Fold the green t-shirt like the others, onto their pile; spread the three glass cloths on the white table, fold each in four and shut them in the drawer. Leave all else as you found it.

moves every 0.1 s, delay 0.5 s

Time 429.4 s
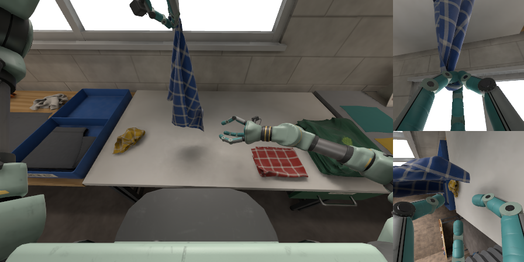C549 R531610347414534539506581442050t500467647i529516646m471516646e631578275 L481519368514581558404526486000t500505648i504496648m492493649e419509311 E500549

R499498498500495500500 L498499495503519516500
R499499499500495500500 L498499495503519516500
R499498500500495500500 L498499495503519515500
R499499500500495500500 L498498496503519515500
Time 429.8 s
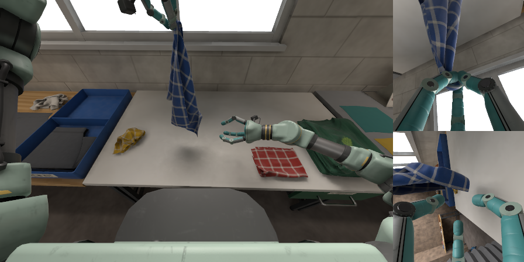C549 R531610347412534534509581442050t500467647i529516646m471516646e630580276 L481519367512581557401509508000t500505648i504496648m492494649e420511312 E500549

R499498499500495500500 L498498496502519515500
R499498499500496500500 L498498496502519515500
R499498499500496500500 L498499496501519515500e503501501
R498498499501495500500 L498499496501520515500e503501501
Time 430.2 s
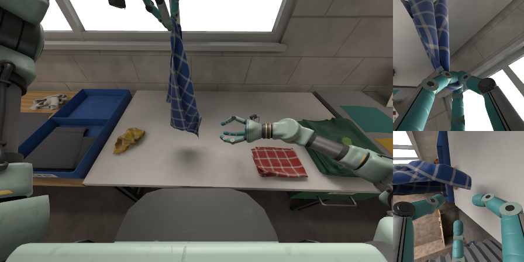C549 R531610346410534529513581443050t500467647i529516646m471516646e630582276 L480519366510581558405491529000t500505648i504496648m492494649e420512313 E500549

R498499500501495500500 L497499496501520516500e502498499
R498499499500495500500 L497498496501519515500e501497499
R498499500500495500500 L497498495501519515500e501498499
R498498499500495499500 L498498495501519515500e501498499
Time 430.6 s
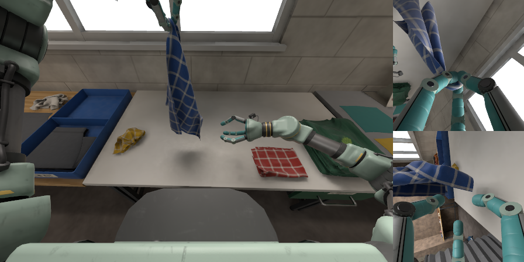C549 R531610346409534524516581444050t500467647i529516646m471516646e629582277 L480519365509581558416475548000t500505648i504496648m492494649e421512313 E500549

R498498499500495499500 L498499495502520515500e501498499
R498499499500495500500 L498499496502520515500e502499500
R498499499500495500500 L498499496501520515500e502499500
R498499499500495500500 L498498496501519516500e502498500
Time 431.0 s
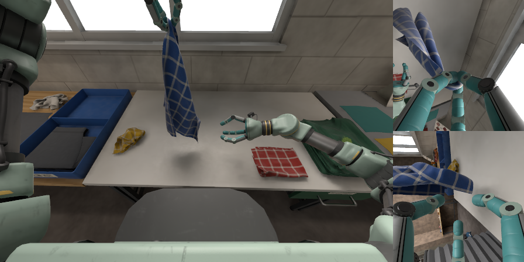C549 R531610346408534519518581445050t500467647i529516646m471516646e627583279 L480519364507582557434461564000t500505648i504496648m492494649e421511313 E500549

R498498500500495500500 L498498496501519516500e502498500
R498498499500495500500 L498498496502519515500e502498500
R498499500500496500500 L498499496501520515500e501499500
R498499499500496500500 L498499496501520515500e501500500
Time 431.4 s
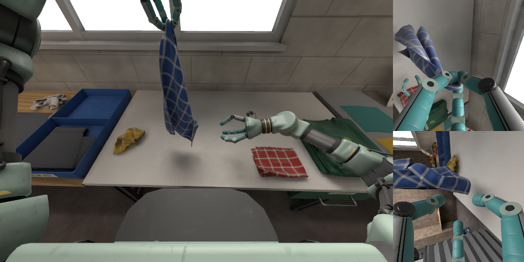C549 R530610346407534513522581446050t500467647i529516646m471516646e626583281 L479519363506582557460450577000t500505648i504495648m492494649e421510312 E500549

R498499499500496500500 L498499496501519515500e501500500
R498499499500496500500 L498499497501516513500e501500500
R498498499500496499500 L498499497501513510500
L499498498501508506500
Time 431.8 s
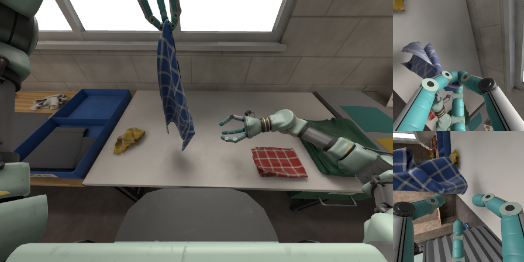C549 R530610346406534508525581447050t500467647i529516646m471516646e625584283 L479519362503582557484445582000t500505648i504495648m492494649e421509311 E500549

hold
hold
L499499498
hold
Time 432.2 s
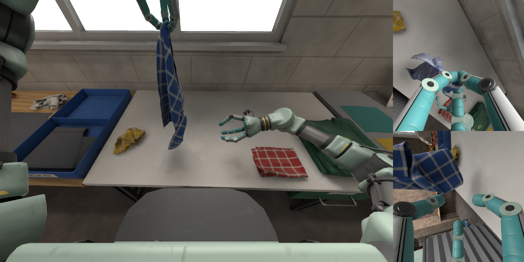C549 R530610346406534504527581448050t500467647i529516646m471516646e623584284 L479519362502582557510443582000t500505648i504495648m492494649e421508311 E500549

hold
hold
hold
R499499499
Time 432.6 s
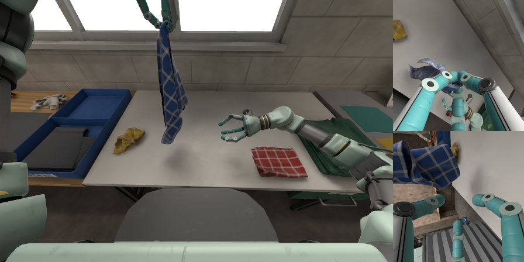C549 R530610346406534502529581449050t500467647i529516646m471516646e623584286 L479519362501582557519443580000t500505648i504495648m492494649e421508310 E500549

hold
hold
hold
hold
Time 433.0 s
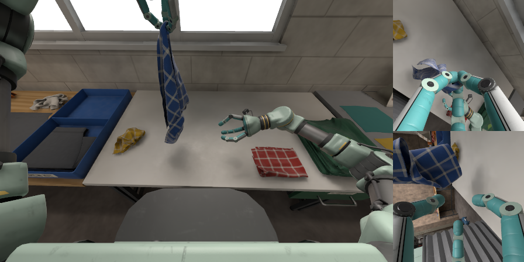C549 R530610346406534502529581449050t500467647i529516646m471516646e623584286 L479519362501582557519443580000t500505648i504495648m492494649e421508311 E500549

hold
hold
hold
hold
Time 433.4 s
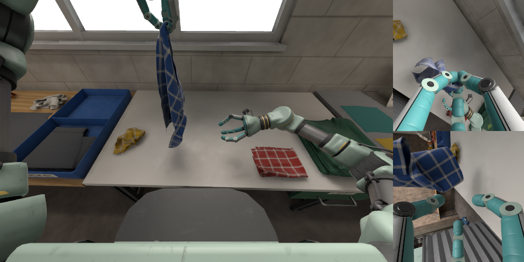C549 R530610346406534502529581449050t500467647i529516646m471516646e623584286 L479519362501582557519443580000t500505648i504495648m492494649e421508310 E500549

hold
hold
hold
hold
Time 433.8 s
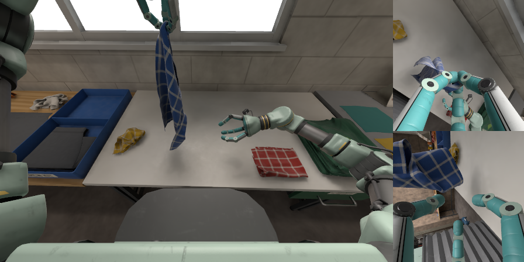C549 R530610346406534502529581449050t500467647i529516646m471516646e623584286 L479519362501582557519443580000t500505648i504495648m492494649e421508310 E500549

hold
hold
hold
hold
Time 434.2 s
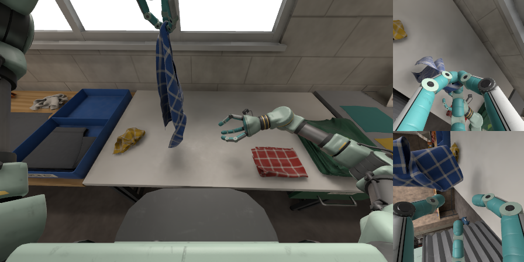C549 R530610346406534502529581449050t500467647i529516646m471516646e623584286 L479519362501582557519443580000t500505648i504495648m492494649e421508310 E500549

hold
hold
hold
hold
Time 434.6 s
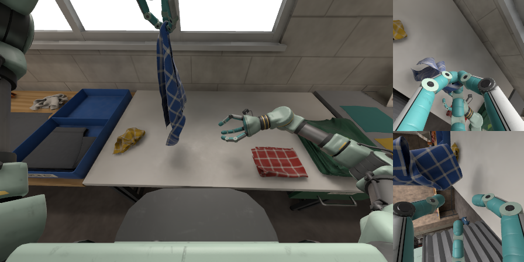C549 R530610346406534502529581449050t500467647i529516646m471516646e623584286 L479519362501582557519443580000t500505648i504495648m492494649e421508310 E500549

hold
hold
hold
hold
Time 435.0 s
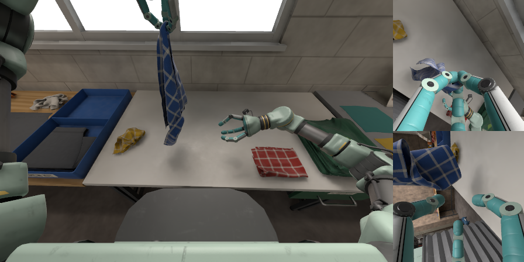C549 R530610346406534502529581449050t500467647i529516646m471516646e623584286 L479519362501582557519443580000t500505648i504495648m492494649e421508310 E500549

hold
hold
hold
hold
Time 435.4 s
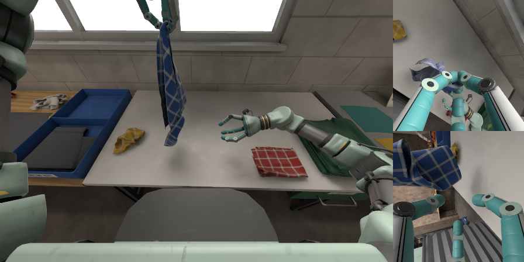C549 R530610346406534502529581449050t500467647i529516646m471516646e623584286 L479519362501582557519443580000t500505648i504495648m492494649e421508310 E500549

hold
hold
hold
hold
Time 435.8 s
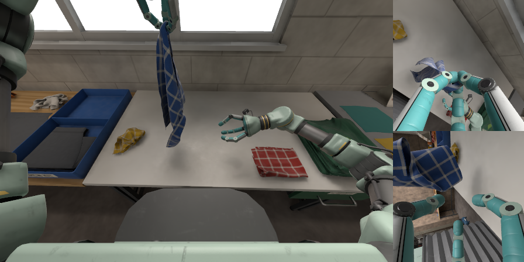C549 R530610346406534502529581449050t500467647i529516646m471516646e623584286 L479519362501582557519443580000t500505648i504495648m492494649e421508310 E500549

hold
hold
R498498497502500500500 L498498498500498500500
R496497496504500500500 L497498498500495500500
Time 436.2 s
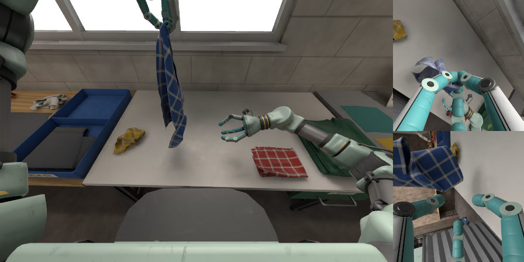C549 R530610346406534502529581449050t500467647i529516646m471516646e623584286 L479519362501582557519443580000t500505648i504495648m492494649e421508310 E500549

R494496494507500499500 L496498498500491499500
R493496492509500498500 L496499498500488499500
R492496491510499498500 L495499498500486498500
R491496490510499498500 L495499498500485498500
R491496491511499498500 L494499498500484498500
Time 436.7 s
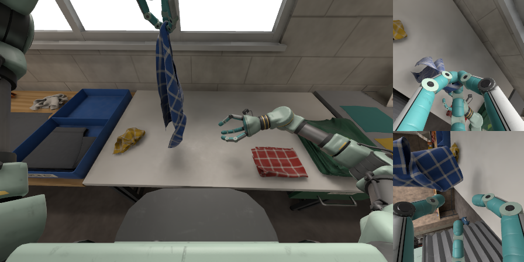C549 R530610346406534502529581449050t500467647i529516646m471516646e623584285 L479519362501582557519443580000t500505648i504495648m492494649e421507310 E500549

R491495490511500498500 L494498498500484498500
R491495490511500498500 L494498498500484498500
R491495490510500498500 L495498498500485498500
R491496490510499498500 L495499498499485499500
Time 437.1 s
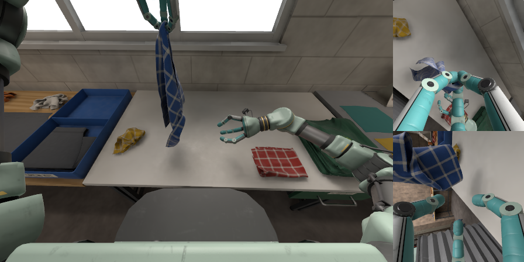C549 R528609345407535505530585456050t500467647i529516646m471516646e624584284 L478519362495582557509443582000t500505648i504495648m492494649e422504309 E500549

R491495491510499498500 L495499499499485499500
R491495491511499498500 L495499499500484498500
R491495491511500498500 L495498499500484498500
R491495490511500498500 L495498498500484498500
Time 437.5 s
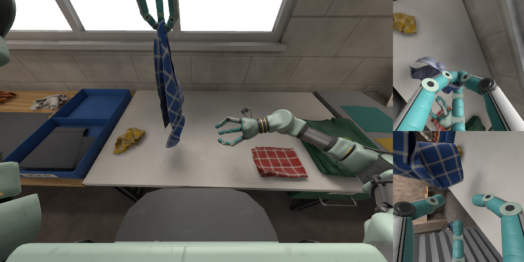C549 R525609342407537509532589467050t500467647i529516646m471516646e625583282 L476519361487582555493443582000t500505648i504496648m492493649e424500306 E500549

R491495490511500498500 L494498498500485498500
R491495490511499498500 L494499498500485498500
R491496490511499498500e501495501 L495499498500485498500
R491496490511499498500 L495499499500484498500
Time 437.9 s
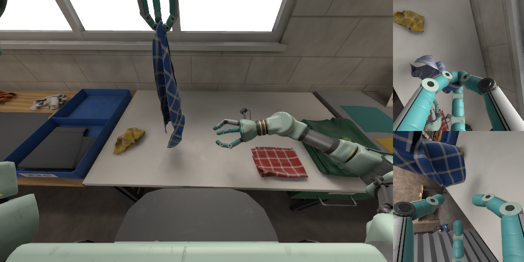C549 R523608340408537512534591478050t500467647i529516646m471516646e626583282 L475519361479583552478444580000t500505648i504496648m492493649e427495304 E500549

R491495490510500498500 L495498499500484498500
R491495490510500498500 L495498498500484499500
R491495491510500498500 L494498498500485499500
R491496490511499498500 L494498498500485498500
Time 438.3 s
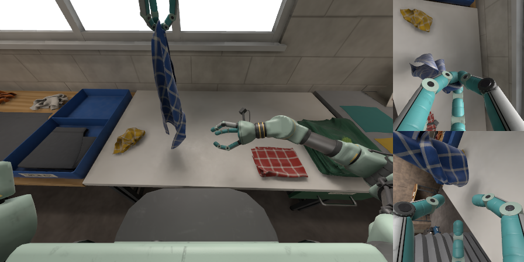C548 R520606337409538517536593489050t500467647i529516646m471516646e627582281 L473519361472584548463445575000t500505648i504496648m492494649e430492302 E500549

R490496490511499498500 L494499499500485498500
R490496490511499498500 L494499499500484498500
R490495490511499498500 L495499499500484498500
R491495490511500498500 L495498499500484498500
